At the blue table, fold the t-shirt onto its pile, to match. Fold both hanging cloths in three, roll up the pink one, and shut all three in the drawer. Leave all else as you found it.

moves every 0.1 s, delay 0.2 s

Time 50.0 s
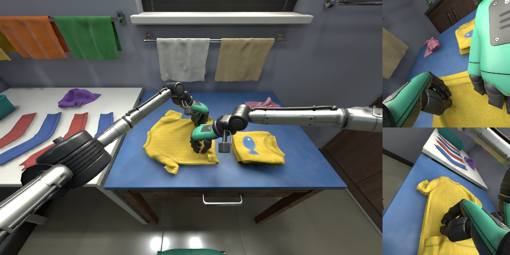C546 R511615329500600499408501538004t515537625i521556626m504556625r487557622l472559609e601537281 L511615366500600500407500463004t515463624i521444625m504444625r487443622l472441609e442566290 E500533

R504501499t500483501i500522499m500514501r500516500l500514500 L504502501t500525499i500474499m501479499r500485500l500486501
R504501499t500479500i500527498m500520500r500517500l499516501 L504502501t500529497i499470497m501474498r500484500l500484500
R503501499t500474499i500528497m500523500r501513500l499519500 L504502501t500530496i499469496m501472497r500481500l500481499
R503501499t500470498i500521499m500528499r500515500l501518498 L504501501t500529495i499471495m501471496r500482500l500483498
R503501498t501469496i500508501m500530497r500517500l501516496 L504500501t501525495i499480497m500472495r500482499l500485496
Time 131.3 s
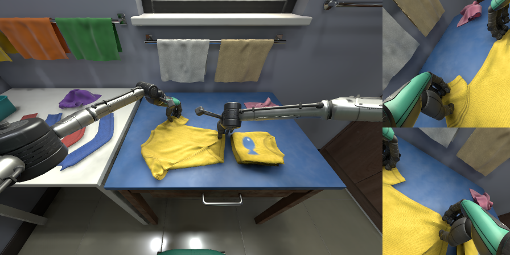C546 R535616352497600501531500595021t514528625i521564626m504564625r487563622l472566609e594533286 L481615380500600500437500422025t515474625i521435626m504434625r487435622l472432609e423557290 E500533

R499504504t501506500i500495500m500496501r500494500l500495500 Lt500495500i500506500m500505500r500506500l500505500
R499504504t500507500i500494500m500495500r500494500l500495500 Lt500494500i500506500m500505500r500506500l500505500
R499504504t500507499i500494500m500495500r500494499l500495500 Lt500494499i500506499m500505500r500506500l500505500
R499504504t501508499i500494499m500495500r500494499l500495500 L499505501t500493499i500507499m500505500r500506500l500505500
R499505504t501508499i500493499m500495500r500495500l500495500 Li500506499m500505500r500506499l500505500
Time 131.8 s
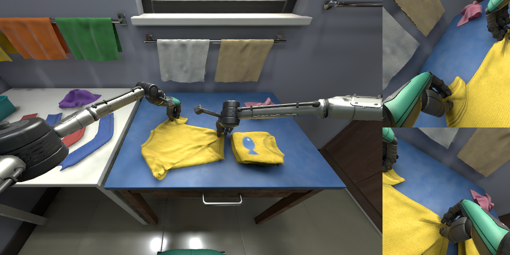C546 R534615354497600501531500595006t514534625i521556626m504556625r487553622l472558609e593533287 L481615380500600500437500422010t515468625i521444626m504442625r487445622l472440609e423556290 E500533

R499505503t501503499i500494498m500495500l500495500 Lt500495500m500505500r500505499l501505500
R499505503t501505499i500495499m500497500l500495500 Lt500494500i500505499m500505500l501505500
R499505504t503520494i499492497m500496498 L499505501t500499500m500505500l500505500
R498505504t505534486i498485494m501494496 Lt501490497i499505498m500503498
Rt507544478i497479490m501490494 L499505501t503474490i498513495m501507496
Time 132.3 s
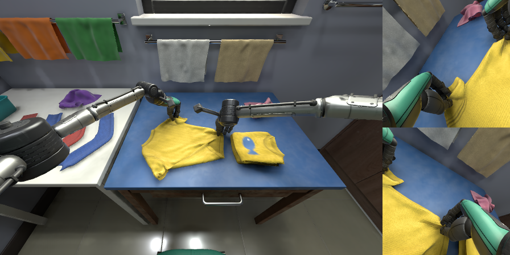C546 R533615356497600501531500595000t513535626i522551626m504550626r487547622l472550609e592533287 L481615380500600500437500422001t515464625i522448626m504448626r487453621l472448609e423556290 E500533

Lt505461481i497520490m501510494
Rt507542478m501488494 Lt505459478i497523489m501512494
Rt507542478
hold
Ri497479489
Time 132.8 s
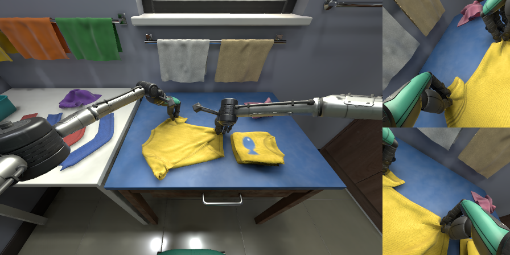C546 R533615357497600501531500595000t513539625i522550626m504551626r487547622l472548609e591533288 L481615380500600500437500422000t515463625i522449626m504450626r487453621l472451609e424556290 E500533

hold
R500501500500499500500 L498502500500499500500t506459479
R498494499499497499500e500493500 L497496499500497500500
R497486499499496498500e500489499 L495490499500494501500m501512494e489491499
R496480498499495498500e501488498 L495485497500494501500t506459478e489488499
